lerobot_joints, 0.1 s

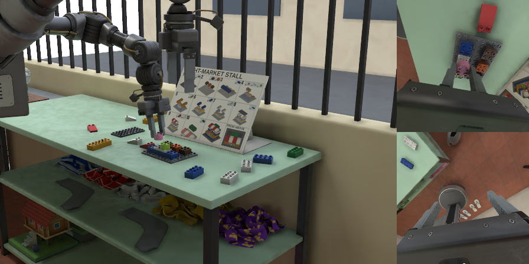R joints 132 40 -116 117 -78 29 163, 459 -292 363, 0 0 -100, 0 -100 0, 110. L joints 86 38 -106 90 -61 -1 76, 561 270 81, 7 -16 -98, 91 42 0, 30. Torso joints 764. Base. Camera 111 -1333 560, 34 90 -27, 94 -35 0
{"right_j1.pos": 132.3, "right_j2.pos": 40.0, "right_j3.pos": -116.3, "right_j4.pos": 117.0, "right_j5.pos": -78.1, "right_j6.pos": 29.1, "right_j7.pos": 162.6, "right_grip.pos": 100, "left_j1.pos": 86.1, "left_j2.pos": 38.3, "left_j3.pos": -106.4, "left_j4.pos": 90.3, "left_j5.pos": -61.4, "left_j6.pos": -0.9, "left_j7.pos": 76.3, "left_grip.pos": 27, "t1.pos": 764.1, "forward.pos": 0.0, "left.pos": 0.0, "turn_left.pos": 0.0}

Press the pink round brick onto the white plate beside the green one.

{"right_j1.pos": 132.3, "right_j2.pos": 39.9, "right_j3.pos": -116.3, "right_j4.pos": 117.0, "right_j5.pos": -78.1, "right_j6.pos": 29.2, "right_j7.pos": 162.7, "right_grip.pos": 100, "left_j1.pos": 85.1, "left_j2.pos": 38.0, "left_j3.pos": -106.6, "left_j4.pos": 89.6, "left_j5.pos": -60.5, "left_j6.pos": -1.4, "left_j7.pos": 75.6, "left_grip.pos": 0, "t1.pos": 764.1, "forward.pos": -0.1, "left.pos": 0.0, "turn_left.pos": 0.0}
